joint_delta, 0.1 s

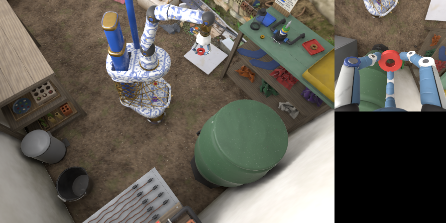R joints 17 6 -1 76 0 98 -43, 427 -120 1121, 0 -1 -100, 91 42 -1, 46, tips 0 -30 146, 27 16 146, -27 16 146. Torso joints 400. Base. Camera 280 -1038 2206, -3 40 -91, 100 8 1

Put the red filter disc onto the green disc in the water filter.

R501501500499501500499485t500520492i474485487m526483487 B501501502
